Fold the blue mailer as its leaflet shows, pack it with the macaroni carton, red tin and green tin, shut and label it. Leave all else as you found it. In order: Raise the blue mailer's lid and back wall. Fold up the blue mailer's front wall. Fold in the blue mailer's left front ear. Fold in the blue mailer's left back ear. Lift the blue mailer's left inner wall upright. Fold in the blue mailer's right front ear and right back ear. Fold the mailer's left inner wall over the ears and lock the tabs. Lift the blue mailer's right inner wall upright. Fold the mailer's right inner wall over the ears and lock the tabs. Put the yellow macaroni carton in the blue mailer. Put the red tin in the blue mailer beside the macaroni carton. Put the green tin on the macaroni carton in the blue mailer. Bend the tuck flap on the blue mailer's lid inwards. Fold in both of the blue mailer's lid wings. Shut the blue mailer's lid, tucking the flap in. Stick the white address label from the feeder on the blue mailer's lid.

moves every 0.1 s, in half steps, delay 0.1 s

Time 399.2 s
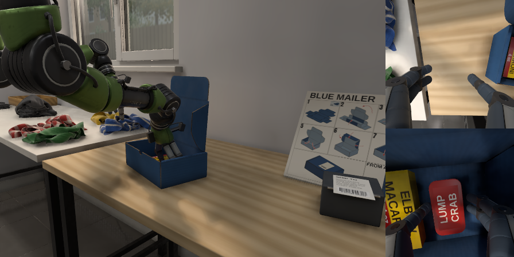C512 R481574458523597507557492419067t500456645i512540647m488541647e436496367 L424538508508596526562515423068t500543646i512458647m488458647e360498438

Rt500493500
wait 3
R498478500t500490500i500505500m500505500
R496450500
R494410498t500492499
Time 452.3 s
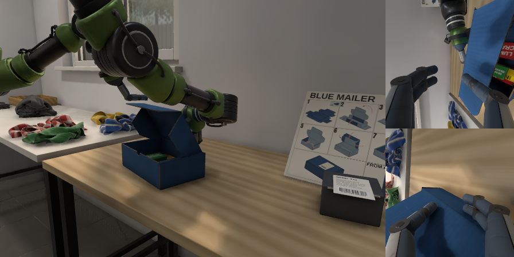C512 R489556479464576554575558468050t500466646i512533647m488533647e465488388 L463510461569547554463588470045t500531645i512469646m488469646e353505439

hold
Rt500500499
hold
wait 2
R498498500 L490520494498500504500
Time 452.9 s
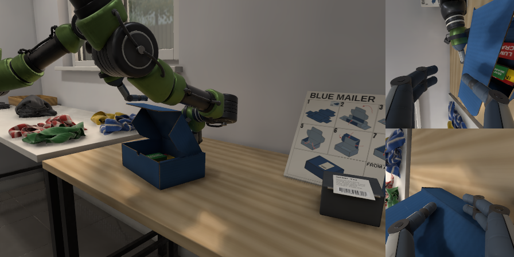C512 R489556479464576554575558468050t500466645i512533647m488533647e465488388 L463511461569547554463588470045t500531645i512469646m488469646e353505439

R496498500 L482540489494500508500
Rt500500501 L477556485494500510500
L477558485494500508500
R496498500 L483558487496500506500
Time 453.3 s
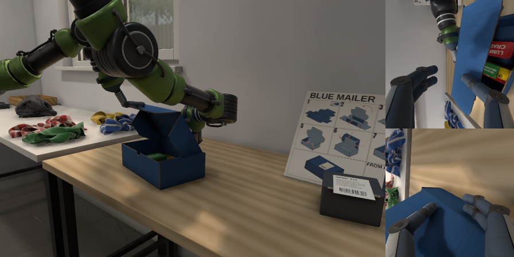C512 R488556479464576554575558468050t500466645i512533647m488533647e465488388 L461516459568551553460586468045t500531645i512469646m488469646e350505439

L488558491496500506500
L494556496496500506500
L500554500496500506500t500502501
L504552504496500504500t500503501
